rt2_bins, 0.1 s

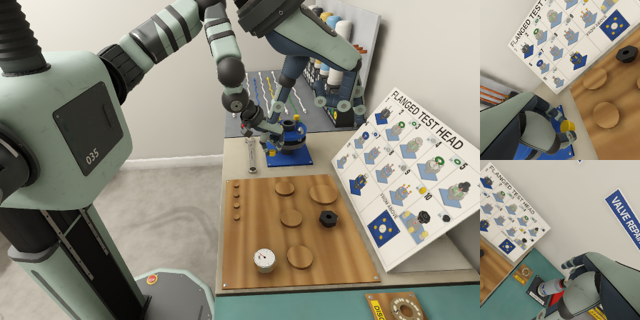R 508 -105 427, -1 0 -100, 100 1 -1, 61, tips 13 -11 103, 13 89 104, 5 37 62, -9 34 56. L 450 262 124, 0 0 -100, -92 -39 0, 7, tips 13 -25 104, 13 -52 105, 5 -38 53, -8 -35 47. Base. Camera 464 -390 573, -14 79 -59, 99 13 -6

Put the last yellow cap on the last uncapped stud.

0 128 128 128 128 128 128 63 128 128 128 128 128 128 128 128 128 128 128 128 137 143 136 128 128 128 255 128 128 128 128 128 128 128 128 128 128 128 128 128 128 128
